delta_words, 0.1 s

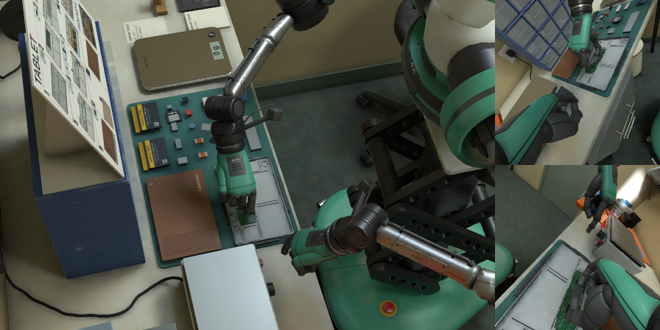R 9 1357 863, 1 100 0, 24 0 -97, 12, tips 18 28 107, 17 65 108, 6 45 64, -10 41 58, -22 41 52. L 145 1303 688, 14 99 -4, 95 -14 -28, 0, tips 32 -78 94, 29 -110 122, 5 -41 64, -10 -38 59, -22 -37 55. Base. Camera 1370, 1 82 58, 100 -1 0

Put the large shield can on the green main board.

R down 2 away 1 tipaway 0 close 12t500502498i501496498m500500500r500500500l501499500 L right 0 tipaway 0t500500500i500501500m500500500r500501500l501500500 B500500500
